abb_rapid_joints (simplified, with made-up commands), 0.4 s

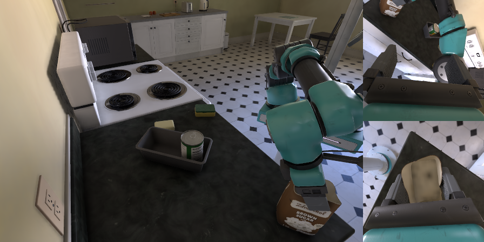R joints -21 64 36 12 84 96, 774 54 134, -13 49 -86, 97 25 0, 62. L joints -26 -7 123 137 -13 65, 428 65 356, 79 -40 -46, -10 -83 55, 94. Camera 1156 -27 526, -64 -50 -59, -60 80 -3
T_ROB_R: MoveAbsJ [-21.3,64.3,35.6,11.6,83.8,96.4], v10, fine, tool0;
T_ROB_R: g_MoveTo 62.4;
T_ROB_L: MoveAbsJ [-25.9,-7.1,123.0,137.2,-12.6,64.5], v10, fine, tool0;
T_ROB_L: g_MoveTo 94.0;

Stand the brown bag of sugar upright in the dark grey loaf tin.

T_ROB_R: MoveAbsJ [-21.3,63.1,36.5,11.5,83.3,97.7], v20, fine, tool0;
T_ROB_R: g_MoveTo 50.4;
